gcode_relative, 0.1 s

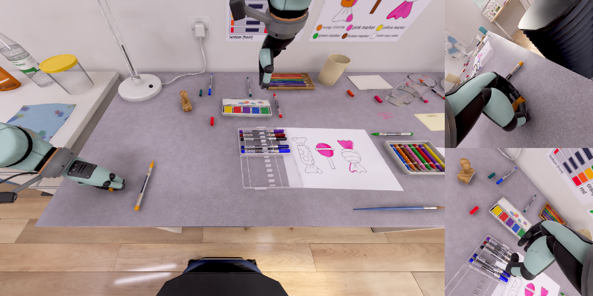R 596 -94 171, -42 2 -91, 90 -13 -42, 9, tips 14 24 90, 15 55 91, 5 36 63. L 415 285 -2, 0 0 -100, 5 100 0, 2, tips 15 -28 90, 16 -48 90, 5 -37 59. Base. Head 0 33. Camera 289 1 386, 55 0 -84, 0 -100 0

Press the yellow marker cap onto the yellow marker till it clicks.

T1 G91 G1 X0.0 Y0.0 Z0.0 A0.0 B0.0 C0.0 S9.0
T2 G91 G1 X-0.5 Y-0.3 Z8.5 A0.0 B0.0 C0.0 S0.1
